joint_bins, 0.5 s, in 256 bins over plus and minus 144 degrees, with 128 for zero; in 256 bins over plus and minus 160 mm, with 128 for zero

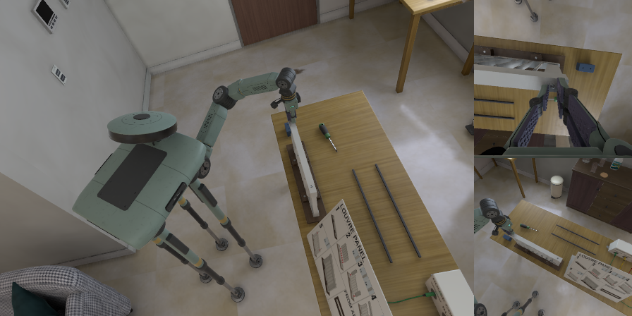R joints -2 110 69 83 72 112 140, 609 -346 1069, 0 0 -100, 74 67 0, 15. Torso joints 617. Base. Camera -238 -848 2170, 40 47 -79, 47 -84 -26

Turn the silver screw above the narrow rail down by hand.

125 134 134 128 122 123 74 31 128 128 128 128
